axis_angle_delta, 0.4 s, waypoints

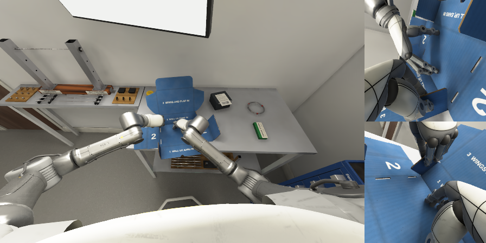R 551 -45 796, 3 1 -100, 82 58 3, 104, tips 9 -11 132, 25 113 135, 9 112 135, -11 113 131. L 610 84 849, 60 0 -80, 0 100 0, 0, tips 17 -43 134, 18 -55 135, 7 -48 68, -11 -47 60. Base. Head -6 53. Camera 126 -6 1489, 60 -7 -80, -11 -99 0

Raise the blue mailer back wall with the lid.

right position: -0.1 -0.4 -1.4; rotation: -0.40 0.87 -0.28 2.1; gripper: 9.2; thumb: 0.1 0.5 0.1; index: 0.0 0.0 0.0; middle: -0.5 -0.4 0.3; ring: 0.0 0.0 0.0
left position: -2.5 -0.2 -1.7; rotation: -0.02 -1.00 -0.05 9.4; thumb: 0.5 -3.7 -2.1; index: 0.8 3.7 -2.4; middle: 0.0 0.1 0.0; ring: 0.0 0.1 0.0
base: 0.0 0.0 0.0
